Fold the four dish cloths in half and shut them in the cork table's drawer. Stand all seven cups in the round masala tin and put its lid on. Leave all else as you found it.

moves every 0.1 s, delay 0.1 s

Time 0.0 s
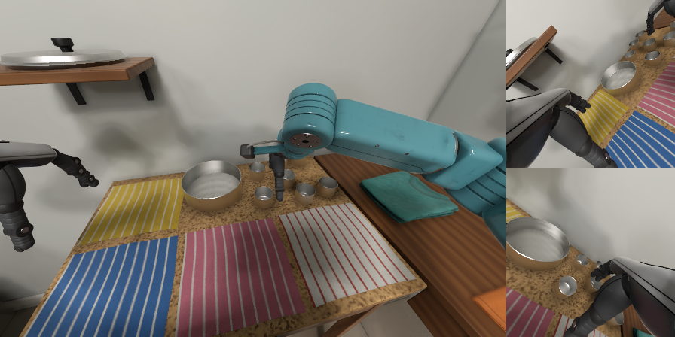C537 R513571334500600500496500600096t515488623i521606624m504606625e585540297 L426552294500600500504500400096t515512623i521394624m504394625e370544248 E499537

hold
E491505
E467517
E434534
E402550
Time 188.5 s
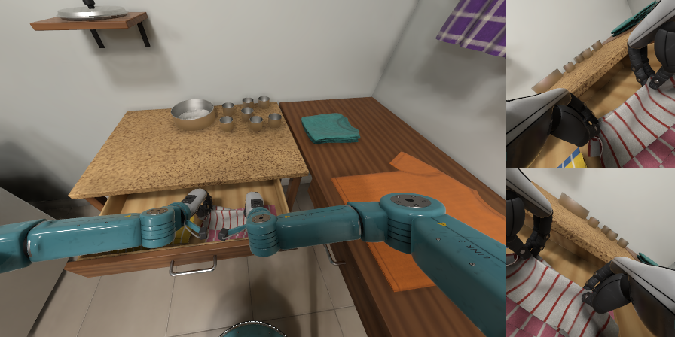C547 R495633325485597521506479598000t516544622i522555625m503551623e574579291 L461633326515597519495520402000t518457622i520443625m503446623e386570267 E500547

R500506505504500499500 L501506506504500500500
R500506505504501499500 L501506506504500500500
R500506506504501500500 L500506506504500500500
R501506506503500500500 L500506506504501499500
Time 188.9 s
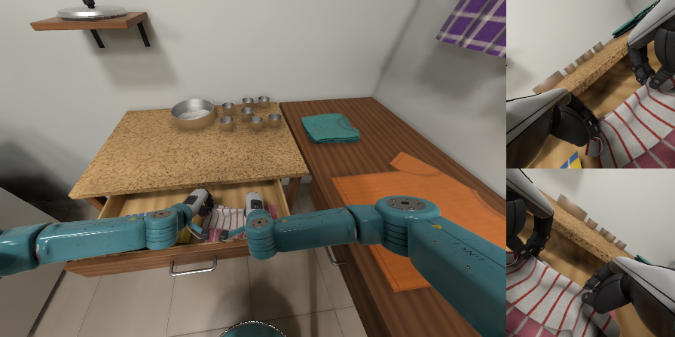C547 R495635327486595527506474596000t516544622i522555625m503551623e573580290 L461635329515596524494525403000t518457622i520443625m503446623e387573267 E500547

R501505505503500500500 L500505505504501499500
R500503503 L500503503
R500501501501500500500
R500500500
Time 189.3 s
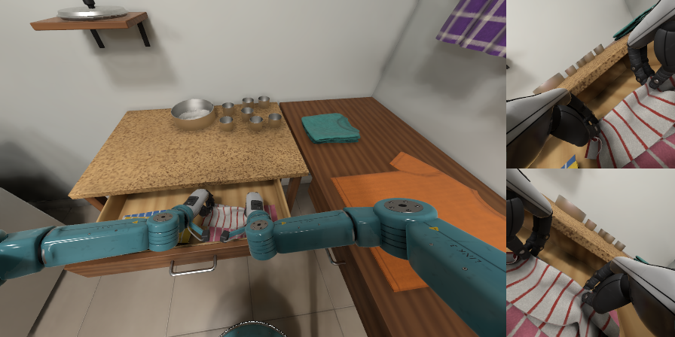C547 R496637329486594530506470595000t516544622i522555625m503551623e572582289 L461637331516595528494529405000t518457622i520443625m503446623e388575266 E500547

hold
R500499500
R500495499498499500500 L501495497498498500500
R501490497496498500500 L501490495496497500500
R502488496496498500500e507489505 L501487494496497501500
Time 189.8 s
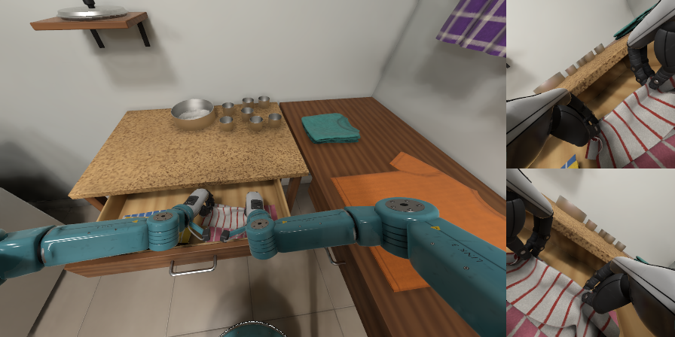C547 R496636329486595528505472596000t516544622i522555625m503551623e573581289 L461636330516595527495528404000t518457622i520443625m503446623e388574267 E500547

R502488496496497500500 L501488493495498501500
R502487497495497500500 L502487493495498500500e499491506
R502486498495497501500 L502486493495497500500e500491506
R502484499496497500500 L502485495496497500500e500492506
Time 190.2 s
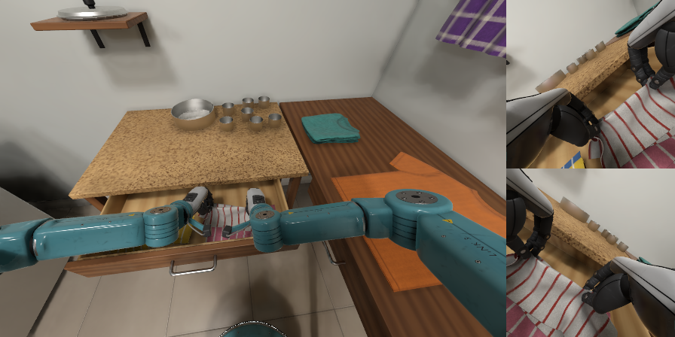C547 R497630327485596521501478598000t516544622i522555625m503551623e576577291 L462630327515597521499521402000t518457622i520443625m503446623e387571268 E500547

R502483499496497500500 L503483495496497500500
R503482500495497500500 L503482496496497500500
R503481501496497500500 L503481497496497500500
R503481501496497500500 L503481497496497500500
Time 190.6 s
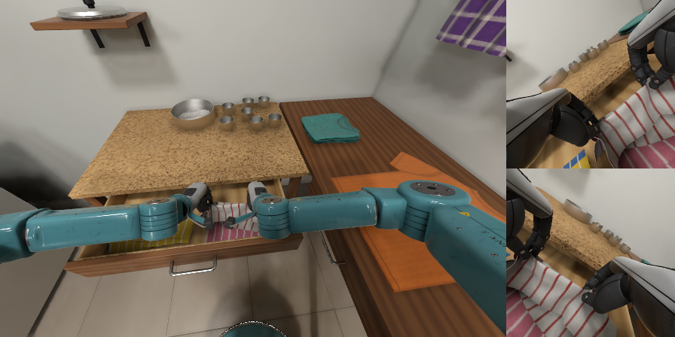C547 R498623326483598515497485599000t516544622i522555625m503551623e579572293 L463623325514598516503515401000t517457622i520443625m503446623e387568271 E500547

R503481501496497500500 L503481497496496500500
R503480502496496500500e507483505 L503480498496496500500
R503479502496496500500 L503479499496497500500
R503478504497497500500 L504478501496498500500
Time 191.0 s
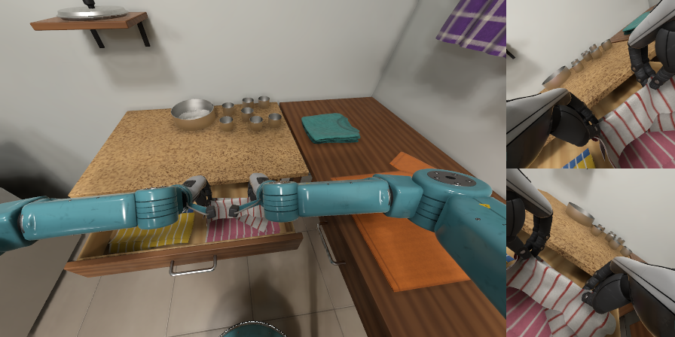C547 R499615327483598508492490599000t516544622i522555625m503551623e582567295 L464615324514599511509509401000t517457622i520443625m503446623e389565274 E500547

R504478505497498499500 L505477503497498500500
R505476506497499499500 L505477504498498500500e506487511
R505475507498499500500 L505475505498498500500
R505475507498498500500 L505475505498498500500
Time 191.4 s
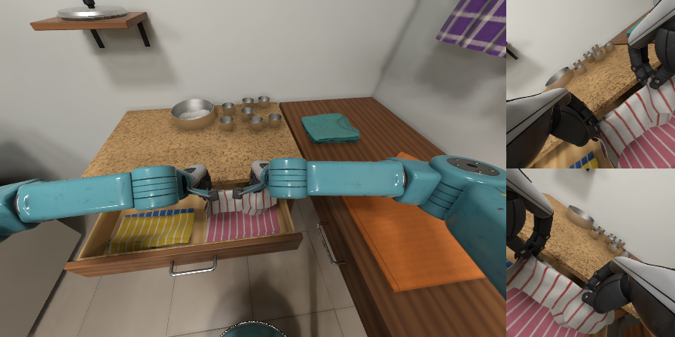C547 R501605329484599504489494599000t516545622i522555625m503551623e585560296 L466605325513599507512505401000t517457622i520443625m503446623e391561278 E500547

R505475507498498500500 L505475505498499500500
R505476508498498500500e503481503 L505477507498499500500
R504478509498499500500e503483502 L505478508498498500500
R504481512 L504480510
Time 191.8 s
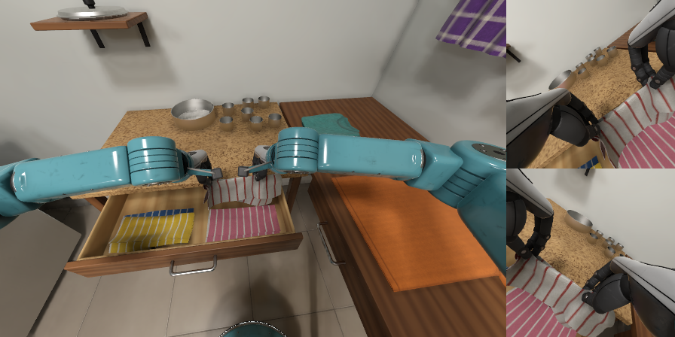C547 R503594332484599501486497599000t516545622i522555625m503551623e587553297 L468595327514599504514502401000t517457622i520443625m503446623e394556282 E500547

R504483514 L503483513
R503485515 L502486515
R502486516 L502486516
R502487516 L502487516
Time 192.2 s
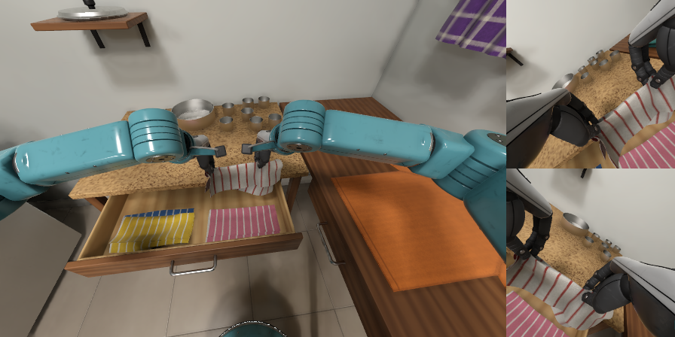C547 R504588338484599500486498599000t516545622i522555625m503551623e587549298 L469588333513599504515502401000t517457622i520443625m503446623e396553285 E500547

R502487517 L503487517
R502488517 L502488518
R502490518 L502490518e507491506
R501493519 L501493519
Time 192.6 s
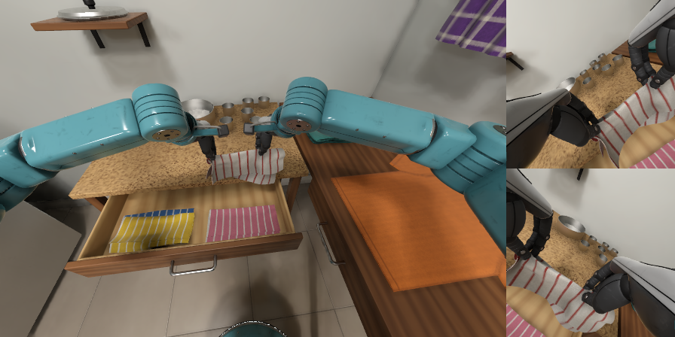C547 R505582345484599500486498599000t516545622i522555625m503551623e586546299 L470583340513599503515501401000t517457622i520443625m503446623e399550288 E500547

R500496521 L500496521
R499498523 L499498523
R499500524e490495504 L499500523
R499500523 L499501523
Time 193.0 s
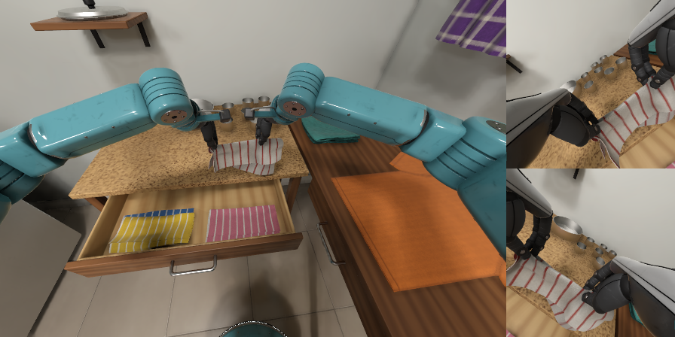C547 R504581354484599499486498599000t516545622i522555625m503551623e583545300 L470581349513599503515501401000t517457622i520443625m503446623e402548290 E500547

R499500523 L499501523
R499500523 L499500524
R499500524 L499500524
R499501524 L499501523
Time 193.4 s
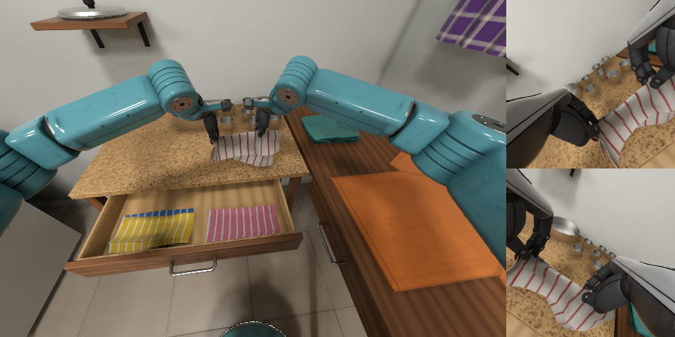C547 R504581364484599499486498599000t516545622i522555625m503551623e578544301 L470581359513599503515501401000t517457622i520443625m503446623e406547292 E500547

R499501523 L499501523
R499501521 L498501521e510496505
R499501518 L499501519e509496504
R499503514 L499503514
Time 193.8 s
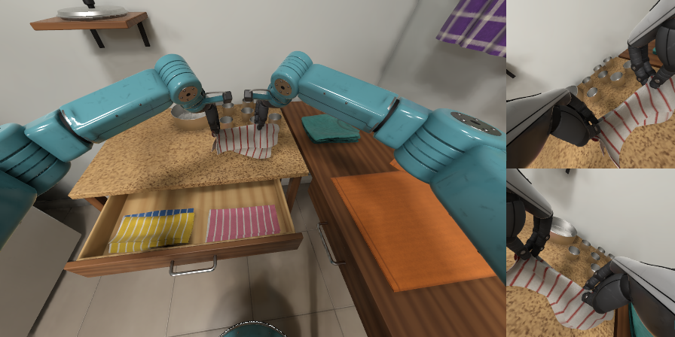C547 R503581374484599499486498599000t516545622i522555625m503551623e571543303 L469581369513599503515501401000t517457622i520443625m503446623e411547295 E500547

R500504511 L500504510
R499506507 L499506507
R499506504 L499506505
R500507502 L500506502
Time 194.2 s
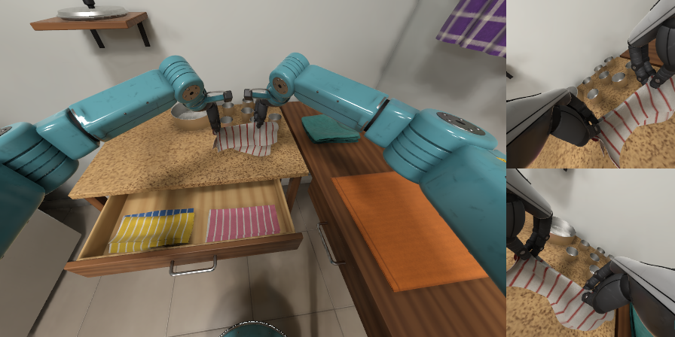C547 R503583378484599500486498599000t516545622i522555625m503551623e567544303 L468583373513599503515502401000t517457622i520443625m503446623e413547296 E500547

R500506501 L500506500
R500507498 L500507498
R501507495 L501507495
R502507492 L501507492
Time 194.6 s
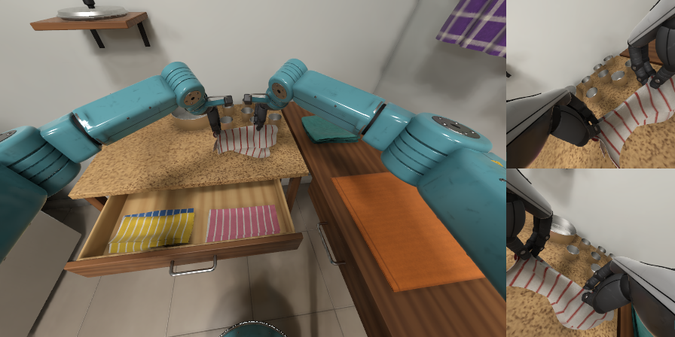C547 R503586377484599500486498599000t516545622i522555625m503551623e568546303 L469586372513599504515502401000t517457622i520443625m503446623e413549295 E500547

R502507491 L501507491
R501507490 L501507490
R501507489 L501508489
R502507487 L502507487499500500500
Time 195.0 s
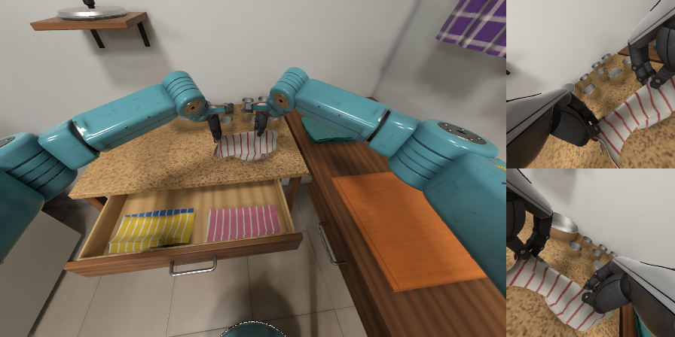C547 R503589374484599500486498599000t516545622i522555625m503551623e571548302 L469589369513599504515502401000t517457622i520443625m503446623e411550294 E500547

R502507486e511501498 L502506486
R502507485 L502506485
R501506484499499500500 L502507484
R502506484 L502507484
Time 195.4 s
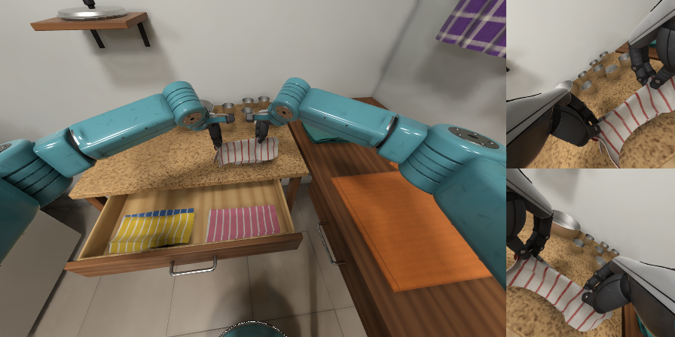C547 R504592368484599500486498599000t516545622i522555625m503551623e576549301 L470592363513599503515501401000t517457622i520443625m503446623e409552293 E500547

R502506484 L502506484
R502506484 L502506484e493501496
R502506485 L502506484
R502505486 L502504486
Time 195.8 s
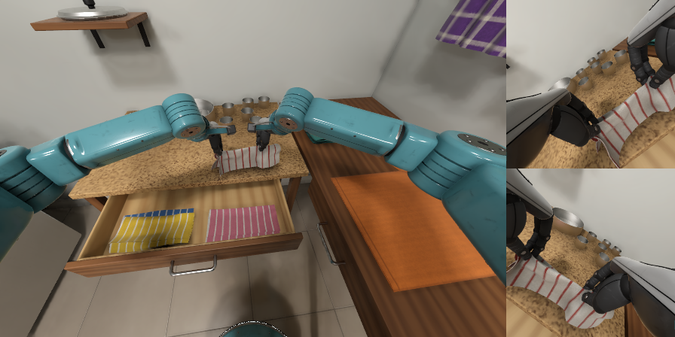C547 R505594361484599499485498599000t516545622i522555625m503551623e580551300 L471595356513599503515501401000t517457622i520443625m503446623e406554291 E500547

R502505485 L502505486
R502504485 L502504486
R502503486 L501503486
R501503486 L501503486
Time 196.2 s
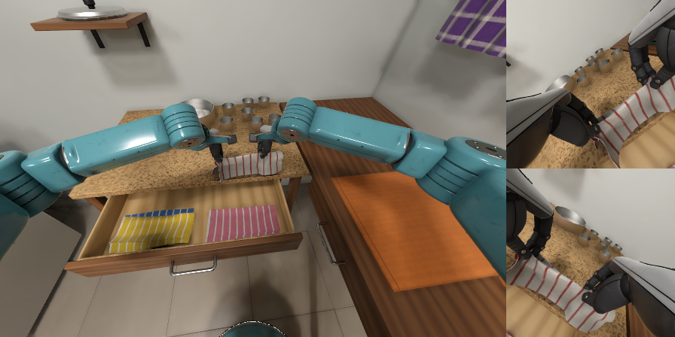C547 R506596355484599499485498599000t516545622i522555625m503551623e584553299 L472596350513599503515501401000t517457622i520443625m503446623e404555290 E500547

R501504486 L502504486
R502504486 L502504486
R502503487e506499498 L502503487
R501502492 L501502492
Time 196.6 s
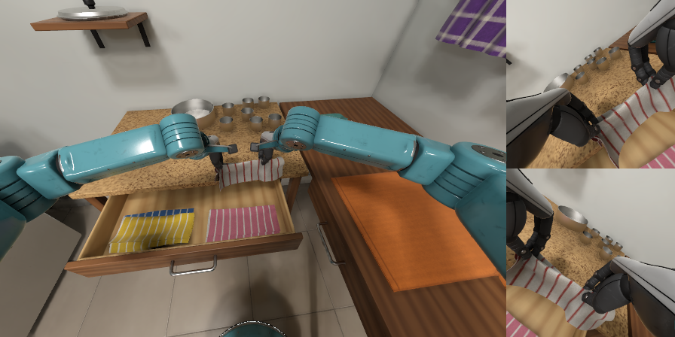C547 R507598349484599499485498599000t516545622i522555625m503551623e587554297 L473598344513599503515501401000t517457622i520443625m503446623e402557288 E500547

hold
L500500500
hold
hold
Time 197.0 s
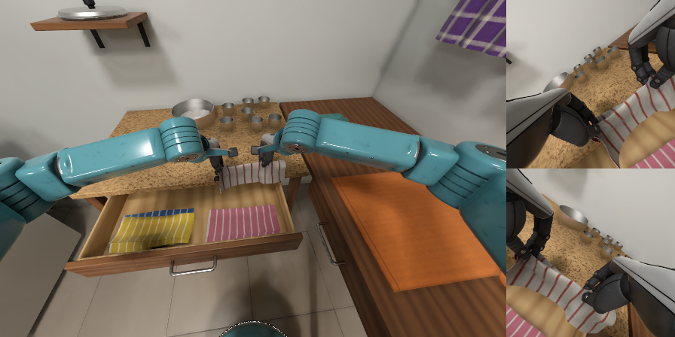C547 R507598347484599499485498599000t516545622i522555625m503551623e588554297 L473598342513599503515501401000t517457622i520443625m503446623e402557288 E500547

hold
hold
hold
hold
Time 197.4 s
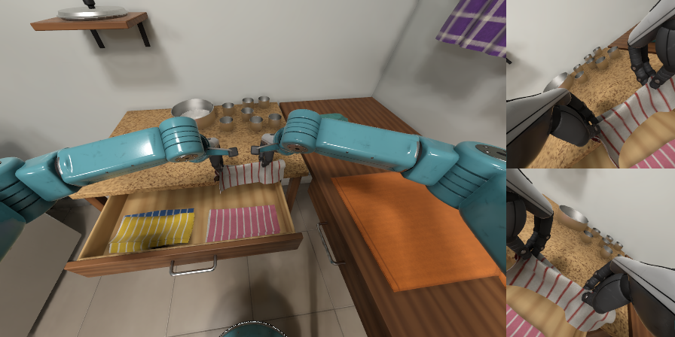C547 R507598347484599499485498599000t516545622i522555625m503551623e588554297 L473598342513599503515501401000t517457622i520443625m503446623e402557288 E500547

hold
hold
hold
hold
R500494502 L500494502
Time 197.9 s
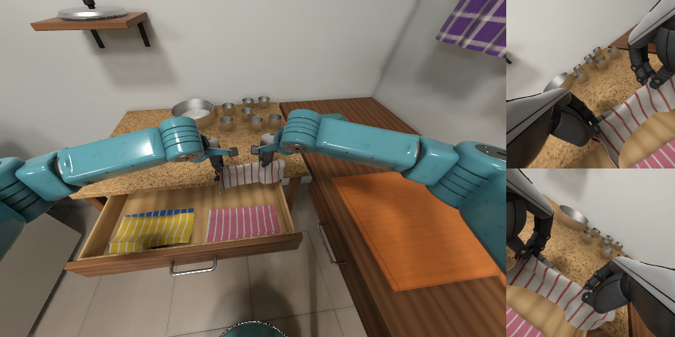C547 R507598347484599499485498599000t516545622i522555625m503551623e588554297 L473598342513599503515501401000t517457622i520443625m503446623e402557288 E500547

R500487503 L500487503
R499484504 L500484504e500489503
R499484504 L499484504
R499484505 L499485505
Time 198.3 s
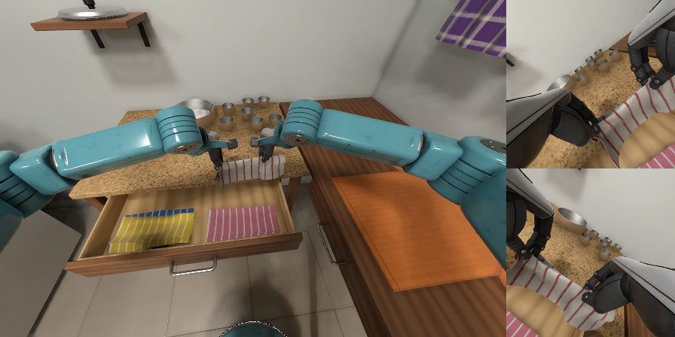C547 R507593349484599499485498599000t516545622i522555625m503551623e587552298 L473593344513599503515501401000t517457622i520443625m503446623e402555289 E500547

R500485507 L499486507
R499487511 L499487511
R498488514 L498488514
R498489516 L498489516
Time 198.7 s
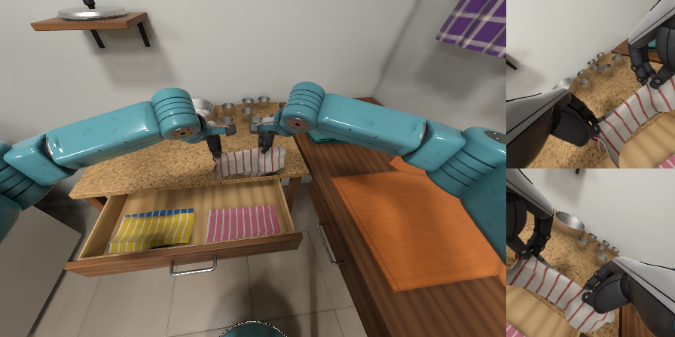C547 R506587352484599499485499599000t516545622i522555625m503551623e586549299 L472587348513599503515501401000t517457622i520443625m503446623e403552290 E500547

R498490518 L497490518
R498491519 L497490519
R497492519501500500500 L498492519
R498494520 L498495520
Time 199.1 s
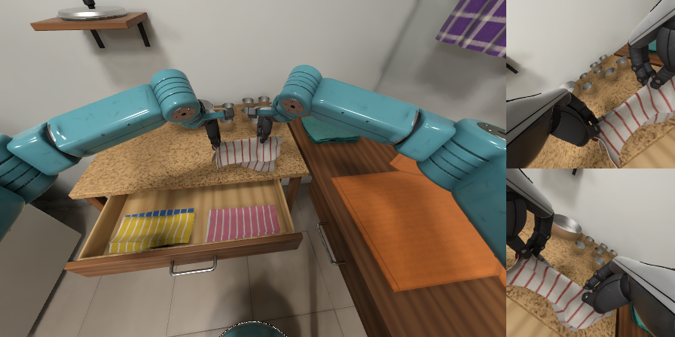C547 R505583360484599499485499599000t516545622i522555625m503551623e581546300 L471583355513599503515501401000t517457622i520443625m503446623e405549292 E500547

R498496521 L497497521
R497498522e485494504 L497498522
R497500522 L497499522
R497500521 L498500521
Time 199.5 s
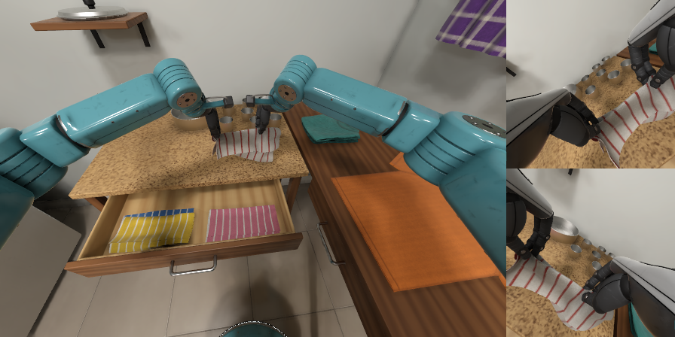C547 R504582369484599499485498599000t516545622i522555625m503551623e576544302 L470582364513599503515501401000t517457622i520443625m503446623e409548294 E500547

R497500521 L498501521e508496504
R497500520 L497501519
R498502517 L497501517
R499502512 L498502513
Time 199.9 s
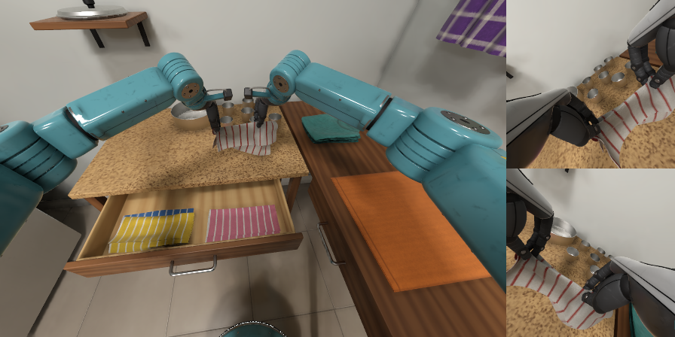C547 R503582378484599499485498599000t516545622i522555625m503551623e566543303 L468582373513599503515501401000t517457622i520443625m503446623e414546296 E500547

R499504508 L500504508
R500505505 L500506504
R499506502 L500506502
R500507500 L500506500
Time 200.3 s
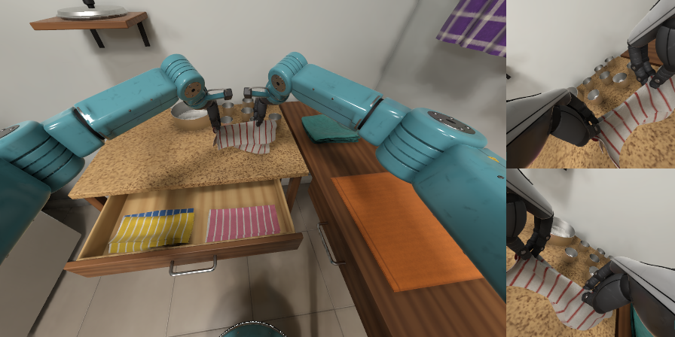C547 R502583381484599500485498599000t516545622i522555625m503551623e564544303 L468584376513599503515501401000t517457622i520443625m503446623e415547296 E500547

R501507498 L500507498
R501507495 L500508495
R501508493 L501508493
R501509491 L501508491
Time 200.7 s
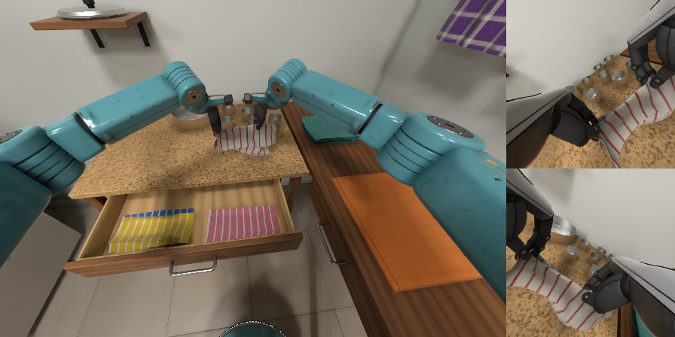C547 R502586379484599500485498599000t516545622i522555625m503551623e565545303 L468587374513599503515501401000t517457622i520443625m503446623e415548296 E500547

R502509490 L501508490
R501508488 L501508489
R502508488e510502499 L502508488
R501508488 L502508488
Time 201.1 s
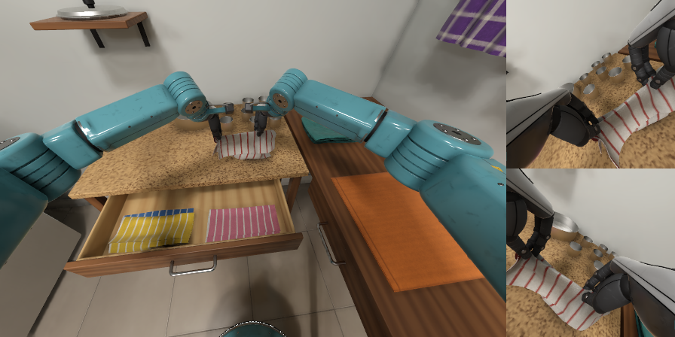C547 R503590375484599500485498599000t516545622i522555625m503551623e569548302 L469590370513599503515501401000t517457622i520443625m503446623e412551295 E500547

R502507488499500500500 L501508488
R502508488 L501508487
R502507488 L502507487
R501507487 L502507487
